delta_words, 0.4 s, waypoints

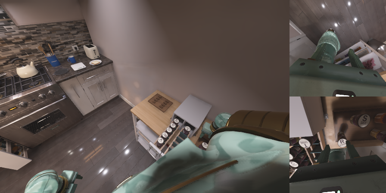R 396 627 249, 0 100 -1, 82 -1 -57, 51. L -335 643 17, 0 100 1, 6 -1 100, 71. Base. Head -31 45. Camera 1661, 0 70 71, 100 0 0

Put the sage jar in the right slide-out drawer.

R right 107 down 13 near 17 cw 1 L right 0 B500500500 E501500
